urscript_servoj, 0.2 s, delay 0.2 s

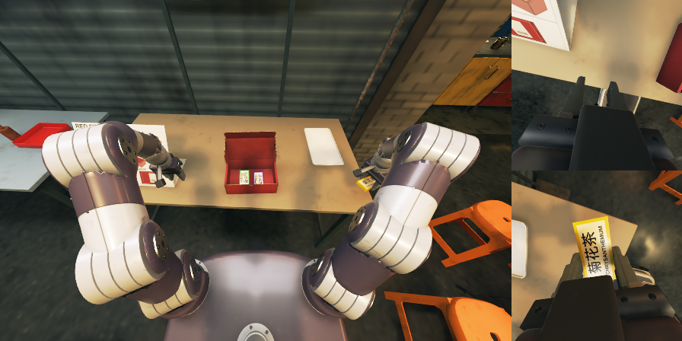R joints 36 24 22 88 -12 34 39, 429 -484 126, 11 -22 -97, -91 -42 -1, 50. L joints 23 6 37 92 8 35 -28, 445 329 145, 20 0 -98, 0 -100 0, 38. Torso joints 654. Base. Head 0 51. Camera 18 -2 724, 62 0 -78, 0 -100 0
servoj([0.6208, 0.4242, 0.3798, 1.5380, -0.2048, 0.5905, 0.6724]) # right
rq_move(119) # right
servoj([0.3946, 0.1042, 0.6418, 1.5987, 0.1324, 0.6169, -0.4937]) # left
rq_move(151) # left
set_torso([0.654])
set_base([0.000, 0.000, 0.0000])
set_head([-0.0025, 0.8988])

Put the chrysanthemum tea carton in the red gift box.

servoj([0.5268, 0.3402, 0.4170, 1.6362, -0.2160, 0.5388, 0.6704]) # right
rq_move(135) # right
servoj([0.3956, 0.1037, 0.6421, 1.5991, 0.1333, 0.6166, -0.4954]) # left
